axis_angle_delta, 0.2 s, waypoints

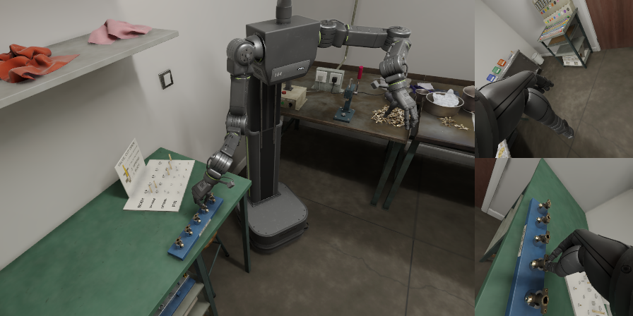R 341 -542 79, -17 -3 -98, 17 -99 0, 0, tips 13 30 104, 13 47 106, 5 36 60, -8 34 53, -18 33 48. L 524 221 316, 0 0 -100, -100 0 0, 81, tips 13 10 103, 18 -89 104, 3 -90 105, -11 -90 102, -24 -88 86. Base. Camera 1047 -675 880, -71 30 -64, 44 90 -6

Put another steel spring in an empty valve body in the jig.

right position: 0.0 0.0 0.0; gripper: 0.3; thumb: 0.0 -0.3 0.0; index: 0.0 0.4 0.0; middle: 0.0 0.0 0.0; ring: 0.0 0.0 0.1; little: 0.0 0.0 0.0
base: 0.0 0.0 0.0
